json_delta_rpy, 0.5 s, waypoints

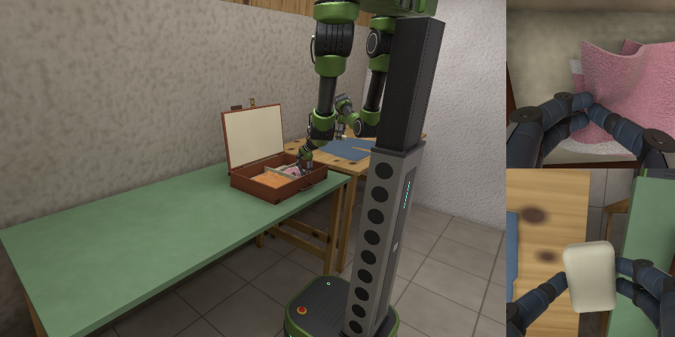R 385 -535 202, -1 0 -100, -18 98 0, 41, tips 0 -29 145, 12 29 147, -12 30 146. L 423 -202 41, 5 0 -100, 100 -8 5, 0, tips 0 6 141, 12 -6 144, -12 -7 144. Base. Camera -458 1186 665, 63 -69 -35, -73 -68 2

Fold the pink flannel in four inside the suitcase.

{"right": {"position": {"x": 0.0, "y": 0.0, "z": 0.2}, "grip": 0.21, "thumb": {"thumb_x": 0.0, "thumb_y": 11.0, "thumb_z": -3.0}, "index": {"index_x": 0.0, "index_y": -9.4, "index_z": -1.8}, "middle": {"middle_x": 0.0, "middle_y": -8.5, "middle_z": -1.5}}, "left": {"position": {"x": 1.6, "y": 0.2, "z": -2.0}, "rotation": {"roll": -0.1, "pitch": 0.0, "yaw": 0.0}, "grip": 0.11, "thumb": {"thumb_x": 0.0, "thumb_y": 11.4, "thumb_z": 4.7}, "index": {"index_x": 0.0, "index_y": -10.0, "index_z": 2.6}, "middle": {"middle_x": 0.0, "middle_y": -8.8, "middle_z": 2.7}}, "base": {"forward": 0.1, "left": -0.1, "turn_left": 0.0}}
